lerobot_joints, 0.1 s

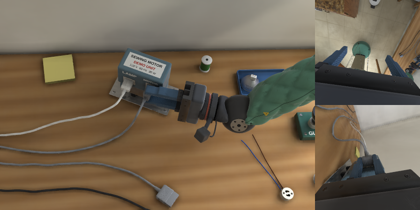R joints 73 114 -119 116 -74 -48 67, 453 -804 101, 96 -27 0, 0 0 100, 29. L joints 103 22 -66 101 109 -115 86, 641 -34 562, 0 0 -100, 0 -100 0, 110. Torso joints 717. Camera 524 -327 954, -9 -46 -88, -100 7 6
{"right_j1.pos": 73.0, "right_j2.pos": 113.5, "right_j3.pos": -119.1, "right_j4.pos": 116.0, "right_j5.pos": -74.3, "right_j6.pos": -47.6, "right_j7.pos": 67.4, "right_grip.pos": 26, "left_j1.pos": 103.0, "left_j2.pos": 22.1, "left_j3.pos": -65.5, "left_j4.pos": 101.2, "left_j5.pos": 109.1, "left_j6.pos": -115.4, "left_j7.pos": 86.1, "left_grip.pos": 100, "t1.pos": 717.4}

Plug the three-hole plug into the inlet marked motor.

{"right_j1.pos": 73.0, "right_j2.pos": 113.4, "right_j3.pos": -119.3, "right_j4.pos": 116.1, "right_j5.pos": -74.4, "right_j6.pos": -48.0, "right_j7.pos": 67.0, "right_grip.pos": 44, "left_j1.pos": 103.0, "left_j2.pos": 22.1, "left_j3.pos": -65.5, "left_j4.pos": 101.2, "left_j5.pos": 109.1, "left_j6.pos": -115.4, "left_j7.pos": 86.0, "left_grip.pos": 100, "t1.pos": 717.5}
